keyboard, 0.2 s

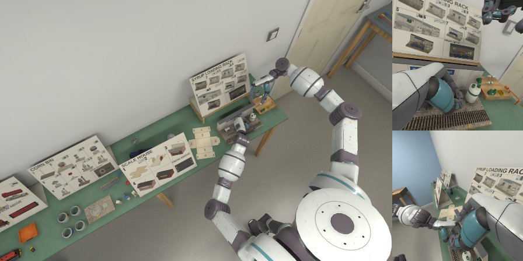R 341 1265 810, -12 71 -69, -99 -1 15, 26, tips 22 26 153, 22 90 154, 9 54 93. L 303 1473 758, 56 71 42, 57 4 -82, 3, tips 22 -42 153, 24 -75 155, 9 -55 81. Base. Camera 2392, -3 90 43, 100 4 0

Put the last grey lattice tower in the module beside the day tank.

L> f1 x3
